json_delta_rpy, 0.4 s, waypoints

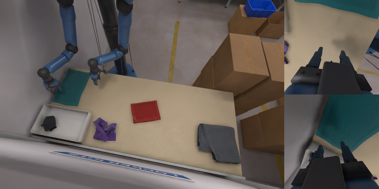R 600 -327 127, 18 -6 -98, -64 75 -17, 58. L 444 -6 130, 16 -10 -98, -99 -1 -16, 58. Base. Camera 976 496 1186, -41 -7 -91, -18 98 0

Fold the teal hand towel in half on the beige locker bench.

{"right": {"position": {"x": -35.8, "y": 2.6, "z": -2.5}, "rotation": {"roll": -2.1, "pitch": 5.3, "yaw": 16.0}}, "left": {"position": {"x": 14.0, "y": -58.8, "z": -14.2}, "rotation": {"roll": -3.1, "pitch": 2.9, "yaw": -0.6}}, "base": {"forward": 0.1, "left": 0.0, "turn_left": 0.0}}
